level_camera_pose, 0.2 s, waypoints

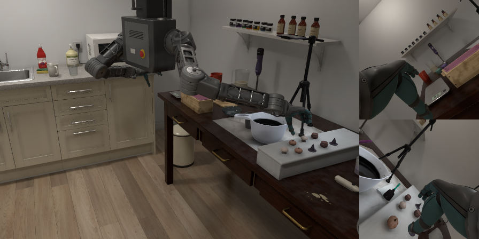R 545 549 1269, 44 90 7, 72 -39 57, 75, tips 15 2 124, 21 92 125, 4 92 125, -12 93 121. L -174 576 2163, 55 77 33, -70 64 -31, 96, tips 15 12 123, 21 -106 124, 4 -106 125, -13 -107 122. Base. Camera 1576, 0 38 93, 100 -1 0
R636637567544590507572461557075t500500500i500500500m500500500r500500500 L456644791555577533430564469096t500500500i500500500m500500500r500500500 B500500500

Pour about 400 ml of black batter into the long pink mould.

R636637568544590507572460557075t499500500r500501500 B439513559
